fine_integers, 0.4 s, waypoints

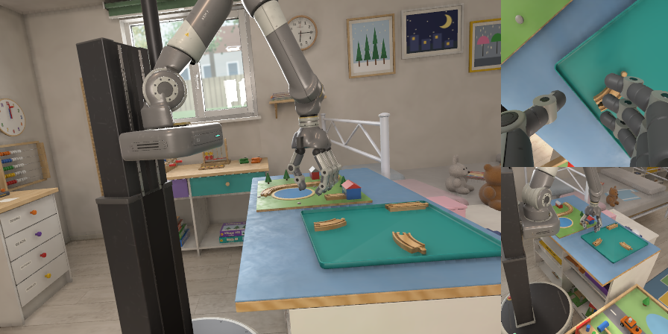R 451 122 896, 0 0 -100, 93 -37 0, 50, tips 0 -38 176, 30 35 178, 0 35 178, -30 35 178. Base. Camera 591 -783 1121, -34 92 -17, 94 33 -10
45124,12230,89578,-25962,-17638,11,5027,0,-3815,17589,3034,3518,17814,0,3542,17829,-3034,3549,17807,0,0,0

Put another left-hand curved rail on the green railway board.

49366,6987,86365,-29939,-9543,-46,4998,0,-3810,17589,3034,3526,17807,0,3531,17824,-3034,3563,17803,-4,0,3
